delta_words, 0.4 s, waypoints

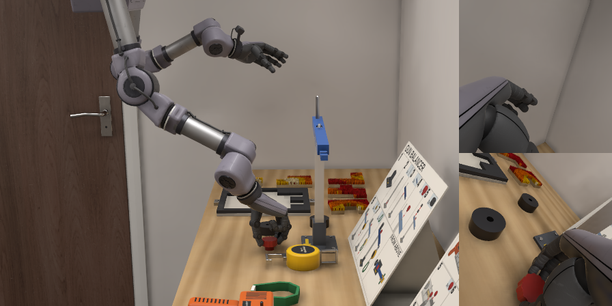R 85 624 1689, 0 100 0, 90 0 43, 32, tips 15 22 124, 23 70 125, 5 69 125, -11 40 65, -27 38 59. L 149 237 2259, 79 58 -19, -38 22 -90, 96, tips 15 12 123, 26 -105 124, 5 -106 125, -16 -106 122, -40 -102 103. Base. Camera 650, -1 23 97, 100 3 0

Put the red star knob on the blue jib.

R left 1 up 44 away 1 ccw 3 close 16t504541484i498479494m500479491r500500496l500500496
